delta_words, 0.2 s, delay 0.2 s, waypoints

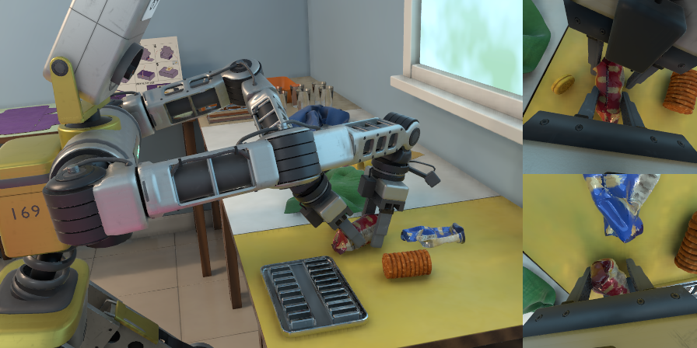R 179 494 954, -25 97 -4, 14 0 -99, 58. L 140 488 941, 55 82 17, 31 0 -95, 37. Base. Camera 514, -3 35 94, 100 7 0

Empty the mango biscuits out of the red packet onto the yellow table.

R left 2 up 1 away 3 ccw 1 L left 11 up 1 near 2 tipaway 0 close 1 B500500500
